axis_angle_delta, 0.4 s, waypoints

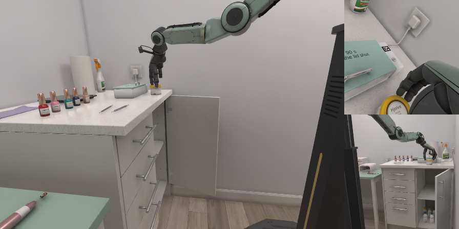R 399 687 449, 0 -1 -100, 91 41 0, 65, tips 19 11 149, 31 95 150, 8 95 150, -14 51 68. Camera -554 433 527, 95 16 -26, 16 -99 -3

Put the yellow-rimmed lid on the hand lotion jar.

position: 0.0 -0.1 -0.1; rotation: 0.88 0.47 -0.08 0.1; gripper: 6.9; thumb: 0.0 -0.2 0.0; index: 0.0 0.1 0.0; middle: 0.0 0.2 0.0; ring: 0.0 -0.1 0.1
